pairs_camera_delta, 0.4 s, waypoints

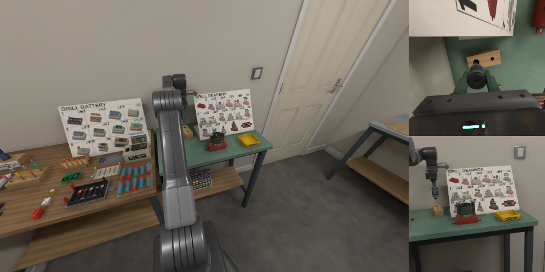R -142 -141 926, 0 81 59, 32 56 -76, 37. Base. Camera 1427, 0 -80 -59

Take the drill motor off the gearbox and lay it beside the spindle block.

position x=+0 y=+5 z=+5 rotation rx=+0.0 ry=-0.1 rz=+0.0 grip=-10
